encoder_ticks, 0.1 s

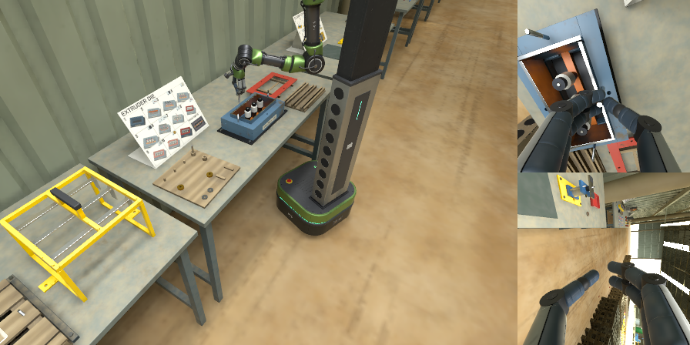R joints 67 -5 135 0 -100 1, 262 -662 1246, 35 -87 -34, 13 -32 94, 12, tips 0 -15 146, 12 14 147, -12 14 146. L joints 59 -16 120 34 -83 122, 292 454 1024, -1 1 -100, 100 -3 -1, 0, tips 0 8 145, 12 -6 147, -12 -9 147. Torso joints 833. Base. Camera -980 1297 1846, 58 -45 -68, -61 -79 1
2814,1990,3585,2044,910,2055,12,0,-15,146,12,14,147,-12,14,146,2715,1865,3410,2431,1109,3431,0,0,8,145,12,-6,147,-12,-9,147,833,0,0,2048

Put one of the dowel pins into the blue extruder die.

2815,1989,3585,2044,910,2054,12,0,-15,146,12,14,146,-12,14,146,2662,1850,3405,2441,1120,3414,0,0,7,145,12,-5,146,-12,-8,146,833,0,0,2048
